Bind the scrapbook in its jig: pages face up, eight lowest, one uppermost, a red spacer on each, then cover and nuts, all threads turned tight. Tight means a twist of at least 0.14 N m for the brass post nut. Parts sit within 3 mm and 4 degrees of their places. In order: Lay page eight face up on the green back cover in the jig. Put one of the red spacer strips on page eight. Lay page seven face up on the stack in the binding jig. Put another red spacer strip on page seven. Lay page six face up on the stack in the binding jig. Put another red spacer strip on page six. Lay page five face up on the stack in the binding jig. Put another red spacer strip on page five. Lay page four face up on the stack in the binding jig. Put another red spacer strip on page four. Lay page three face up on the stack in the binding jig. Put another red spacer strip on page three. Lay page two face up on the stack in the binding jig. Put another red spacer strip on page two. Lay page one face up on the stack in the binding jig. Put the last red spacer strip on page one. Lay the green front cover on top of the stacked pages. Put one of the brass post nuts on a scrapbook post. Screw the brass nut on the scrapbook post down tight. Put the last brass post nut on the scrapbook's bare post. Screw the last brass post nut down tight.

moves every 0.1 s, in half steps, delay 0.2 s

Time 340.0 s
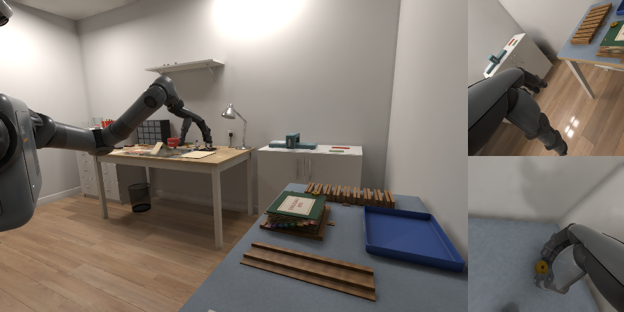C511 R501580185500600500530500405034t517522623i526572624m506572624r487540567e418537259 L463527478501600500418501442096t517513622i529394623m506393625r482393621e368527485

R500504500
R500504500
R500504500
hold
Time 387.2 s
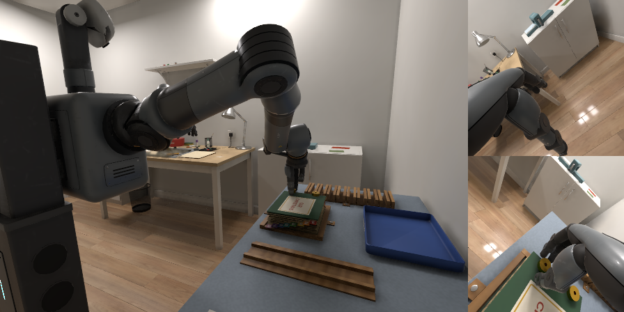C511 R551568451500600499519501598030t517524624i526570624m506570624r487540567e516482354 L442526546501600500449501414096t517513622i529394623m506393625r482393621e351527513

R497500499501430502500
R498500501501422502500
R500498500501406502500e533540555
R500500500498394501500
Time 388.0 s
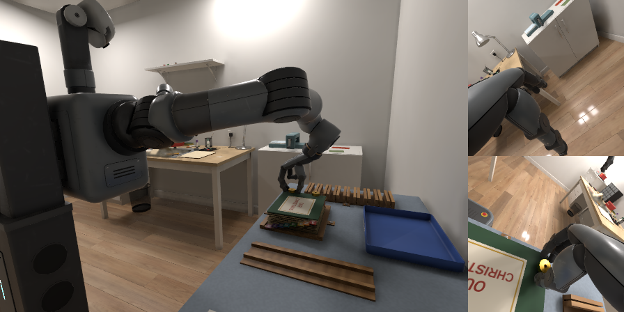C511 R551568451500600501418500558030t517524624i526570624m506570624r487540567e526495371 L442527546501600500449501414096t517513622i529394623m506393625r482393621e351527513

R502500499499390498500
R502502499499388498500e503518566
R502500499499388498500
R503500501496404497500
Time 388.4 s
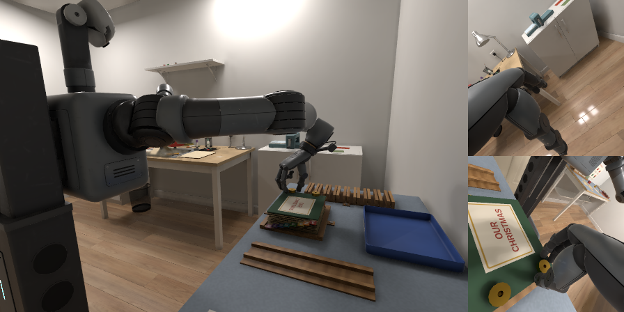C511 R551568451499600501405500469030t517524624i526570624m506570624r487540567e529503391 L442527546501600500449501414096t517513622i529394623m506393625r482393621e351527513

R502500499496448497500
hold
R502500499499498498500
hold
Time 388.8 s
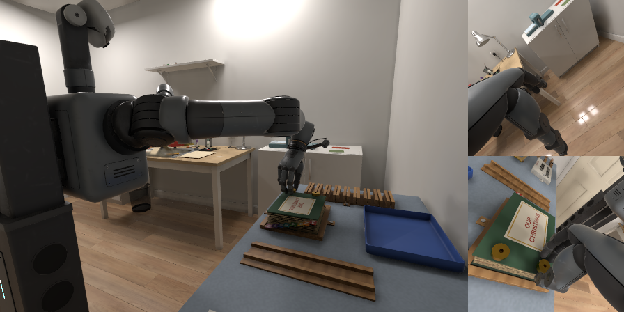C511 R551568451499600500434500425030t516524624i526570624m506570624r487540567e528504395 L442527546501600500449501414096t517513622i529394623m506393625r482393621e351527513

R500500500
Rt500505500i500497500m500496500
Ri500496500m500495500
Rt500505500m500495500
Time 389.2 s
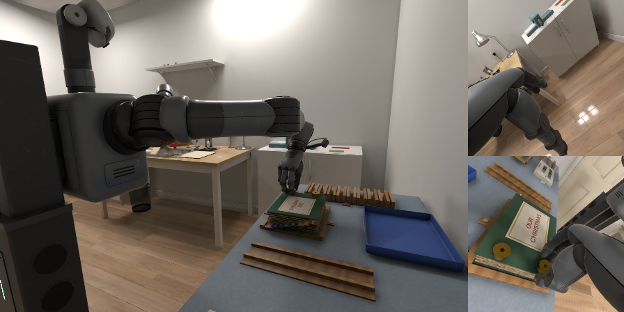C511 R551568451500600500435500424029t516524624i526569624m506569624r487540567e528504395 L442527546501600500449501414096t517513622i529394623m506393625r482393621e351527513

Rt500499500i500496500m500495500
Ri500496500m500495500
Ri500496500m500499500
Ri500496500m500501500
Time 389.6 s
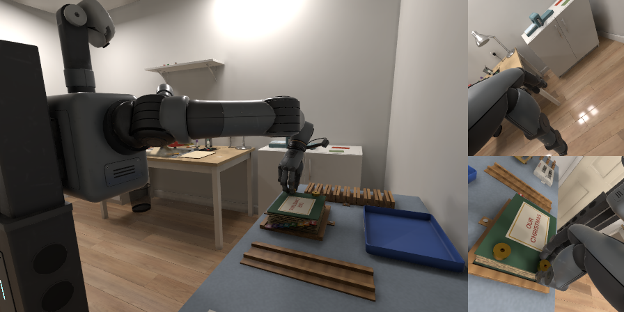C511 R551568451500600500435500424022t516526624i525564624m506564625r487540567e528504395 L442527546501600500449501414096t517513622i529394623m506393625r482393621e351527513

Rt501504499i500499500m500498499
Rt501508498i500498499m500495498r500500498
Rt501507499m500496499r500500497
R500500500500518500500t501507499i500497499m500496499
R499500498500560500500t501508499m500495499r500500497
R499500498500594500500t501509498i500496499m500495498r500500497e502488470 Le500500500
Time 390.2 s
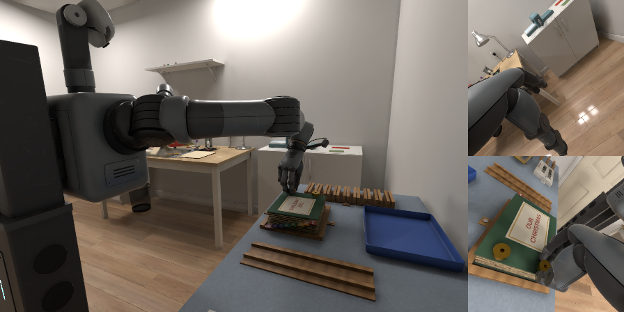C511 R551568451500600500434500425020t517527623i525563624m506563625r487540565e528504395 L442527546501600500449501414096t517513622i529394623m506393625r482393621e351527513

R499500498500608500500r500500497
R499500498500612500500t501510498i500495499m500494498r500500497
R497500499500612500500t501511497i500495498m500493497r500500497
R497500499502610499500t501512497i500494498
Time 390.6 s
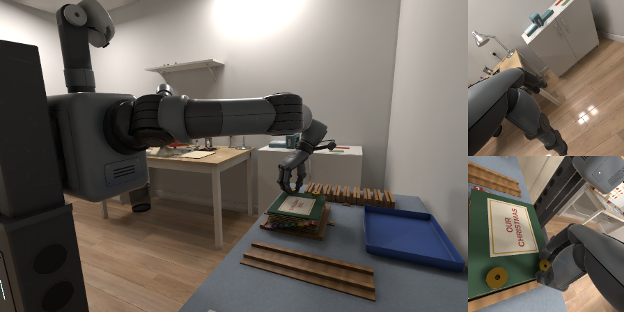C511 R551568451500600499403500474019t516528623i525563624m506563625r487540562e529503389 L442527546501600500449501414096t517513622i529394623m506393625r482393621e351527513

R498500501502612499500r500501498e480448414
R500500500500612500500t502512497i500495499r500501498
R500500500500612500500
R500500500502606499500
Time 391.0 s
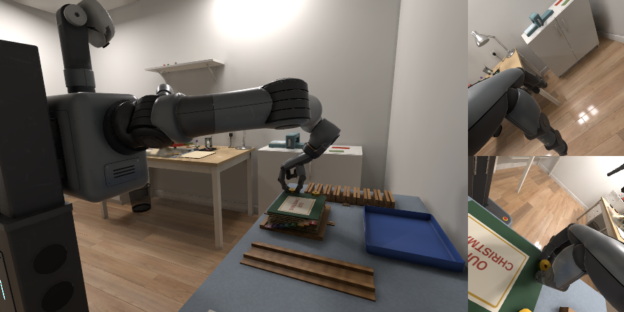C511 R550568451501600499415501552018t516528623i525562624m506562624r487540559e526495372 L442527546501600500449501414096t517513622i529394623m506393625r482393621e351527513

R499500498502590499500r500501499
R501502497500576500500
R502502499499570498500
R501502497501564497500
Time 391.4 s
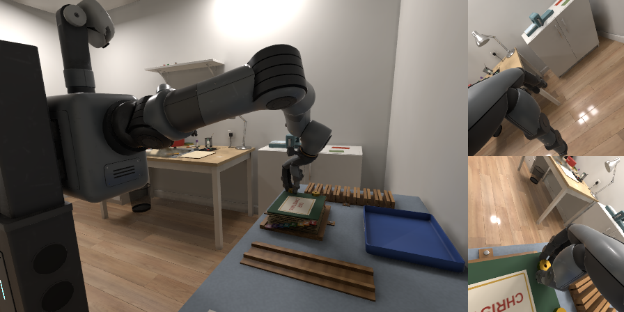C511 R550568451500600499475501597018t516528623i525563624m506563625r487541557e519486358 L441526546501600500449501414096t517513622i529394623m506393625r482393621e351527513

R499500498502558499500
R500500500500554500500
R500502500499556498500
R499500498499562498500
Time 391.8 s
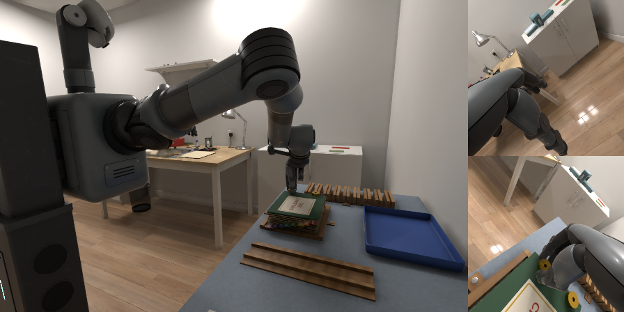C511 R550568452499600499527501596018t517529623i525563625m506563625r487542556e515481353 L441527546501600500449501414096t517513622i529394623m506393625r482393621e351527513

R500500500502570499500
R500502500502574499500
R502500499499588498500
R502500499499602498500
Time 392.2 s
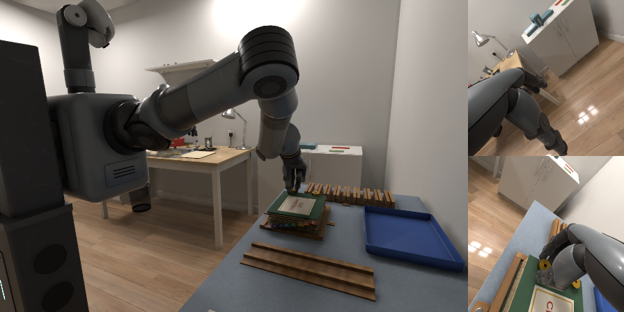C511 R550568452500600500568500573018t517529623i525563625m506563624r487542556e516483354 L442527546501600500449501414096t517513622i529394623m506393625r482393621e351527513

R502500499499612498500
R502500499500612500500e540558574
R504500498498612501500
R503498496497612499500
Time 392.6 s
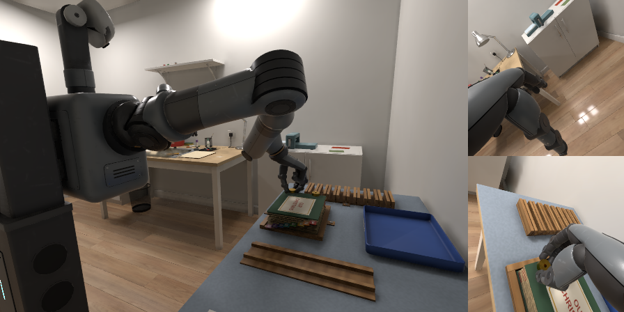C511 R551568452500600501600500507018t517529623i525563625m506563624r487542556e524494364 L442527546501600500449501414096t517513622i529394623m506393625r482393621e351527513

R503500496497610499500
R501498497497602499500t500509498i500496499m500495499r500501500
R501498497497566499500t500503500i500499500m500498500r500501500
Rt500499500i500501500m500501500r500499500
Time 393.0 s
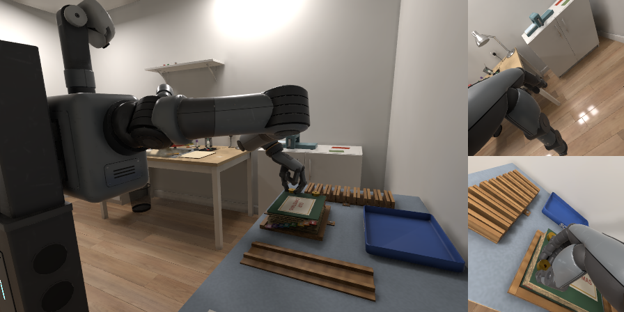C511 R551568452500600501573501432018t517528623i525562624m506562624r486542556e528504381 L442527546501600500449501414096t517513622i529394623m506393625r482393621e351527513

R499498498t501499500i500502500r500499500
Rt501499499i500503500m500502499
Rt500499500i500503500m500503500
Rt500497500i501505500m500506500r500500502
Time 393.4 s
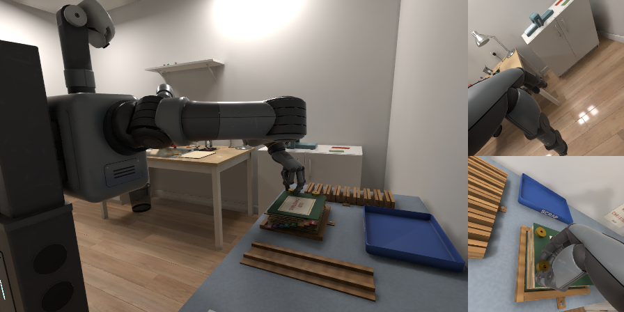C511 R551568451500600500559500419022t517525624i525564624m506563625r487542556e529505384 L442526546501600500449501414096t517513622i529394623m506393625r482393621e351527513

R500500500500500500500t500497500r500499505
Rt500499500i500503500m500504500r500498506
Ri500502500r500498506
R500500500500492500500r500500505
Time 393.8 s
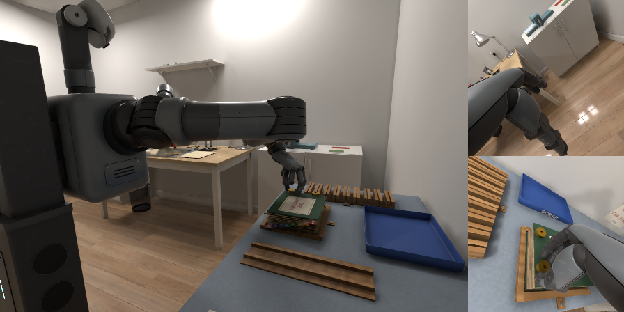C511 R551568451500600500559500419030t517523624i525569624m506569624r487541560e529505384 L442527546501600500449501414096t517513622i529394623m506393625r482393621e352527513

R500500500500454500500r500500504
R500500500500412500500
R496500497501392502500
R496500497501388502500
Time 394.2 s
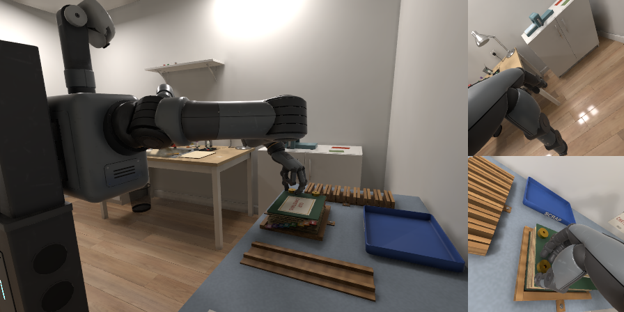C511 R551568452500600500576500435031t517523624i526570625m506570625r487540566e528503377 L442527546501600500449500414096t517513622i529394623m506393625r482393621e351527513

R497500499503388501500
R498500501503386501500
R497500499501384502500
R496500497501390502500
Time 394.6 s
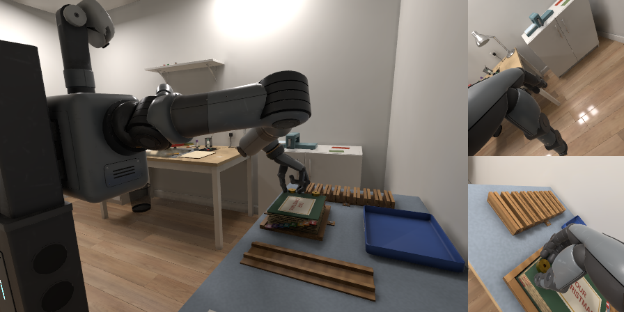C511 R551568452500600500600500500031t517523624i526570625m506570625r487540566e524494364 L442526546501600500449501414096t517513622i529394623m506393625r482393621e351527513

R498500496503406501500
R501500497503424501500
R502500499503432501500
R502500499503438501500
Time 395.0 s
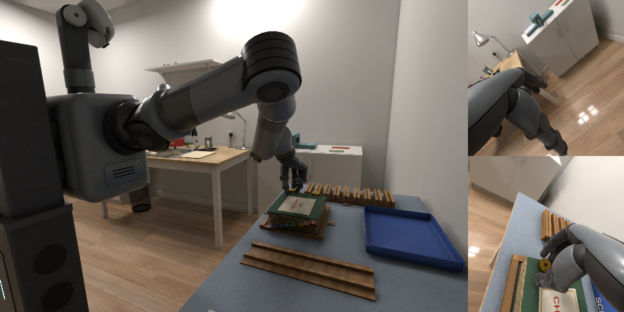C511 R550568451500600499565501576031t517523624i526570625m506570625r487540566e515482353 L442526546501600500449501414096t517513622i529394623m506393625r482393621e351527513

R504500498500442500500
R504500498500444500500
R500500500500444500500
R497500499500438500500
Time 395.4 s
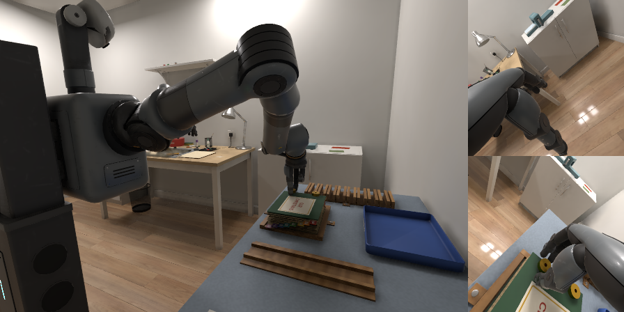C511 R551568451500600499525501597031t517523624i526570625m506570625r487540566e515482353 L442526546501600500449501414096t517513622i529394623m506393625r482393621e351527513

R497500499500432500500
R498500501501426502500
R500500500501416502500e531534547
R500500500500400500500
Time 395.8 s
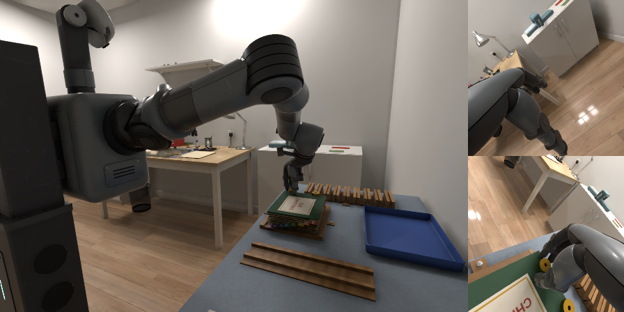C511 R551568451501600500479500598031t517523624i526570625m506570625r487540566e519486358 L442526546501600500449501414096t517513622i529394623m506393625r482393621e351527513

R500498500500388500500
R501502497498386501500
R502502499498386501500
R502500499497386499500e516540593
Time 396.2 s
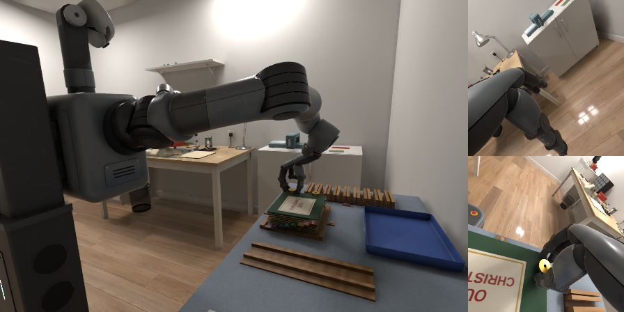C511 R551568451500600501419500558031t517523624i526570625m506570625r487540566e526496373 L442527546501600500449501414096t517513622i529394623m506393625r482393621e351527513

R502500499497386499500
R502500499499386498500
R502500499499386498500e499512559
R504500498498386496500e497498542
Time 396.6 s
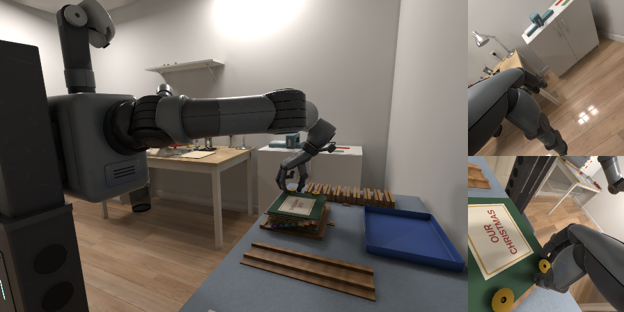C511 R551568451499600501401500489031t517523624i526570625m506570625r487540566e529502386 L442527546501600500449501414096t517513622i529394623m506393625r482393621e351527513

R502500499496410497500e498488530
R500500500496456497500
hold
hold
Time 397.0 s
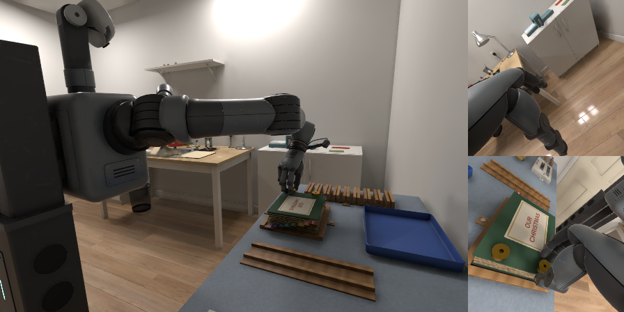C511 R551568451499600500440499420031t517523624i526570625m506570625r487540566e528502396 L442526546501600500449501414096t517513622i529394623m506393625r482393621e351526513

hold
hold
hold
R502500499
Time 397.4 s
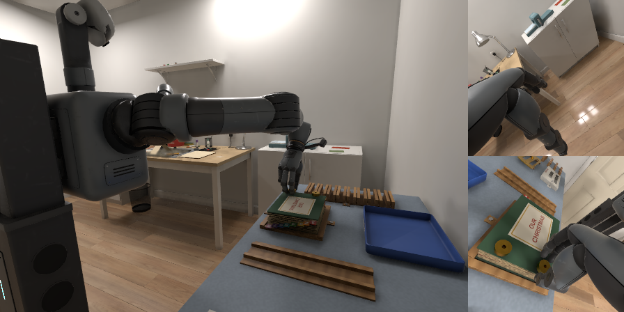C511 R551568451500600500441500419031t517523624i526570625m506570625r487540566e528502396 L442527546501600500449501414096t517513622i529394623m506393625r482393621e351526513

R504500498
hold
R500502500t500503500i500498500m500497500
R500502500t500505500i500496500m500495500
Rt500505500i500496500m500495500
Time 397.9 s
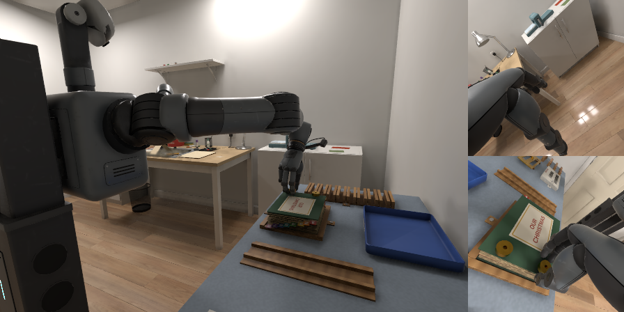C511 R551568451500600500441500419031t517523624i526570625m506570625r487540566e528502396 L442527546501600500449501414096t517513622i529394623m506393625r482393621e351526513

Rt500505500i500495500m500495500
Rt500499500i500495500m500495500
Ri500495500m500500499
R500502500i500495500m500501500
